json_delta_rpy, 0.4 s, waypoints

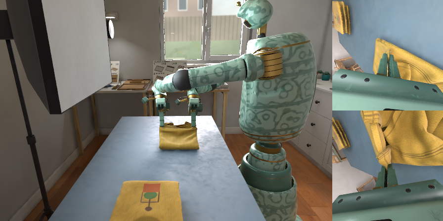R 369 166 79, -14 65 -74, 21 -72 -67, 4. L 516 210 81, -24 62 -75, 22 -72 -66, 5. Base. Camera 184 1130 461, 30 -90 -30, -95 -31 -2

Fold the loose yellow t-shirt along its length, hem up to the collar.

{"right": {"position": {"x": -8.2, "y": 17.1, "z": 0.1}, "rotation": {"roll": 0.3, "pitch": 0.1, "yaw": 2.8}, "grip": 0.00}, "left": {"position": {"x": -9.5, "y": 24.5, "z": 0.1}, "rotation": {"roll": 0.3, "pitch": 0.1, "yaw": 3.0}, "grip": 0.00}, "base": {"forward": -1.0, "left": 0.0, "turn_left": -2.6}}
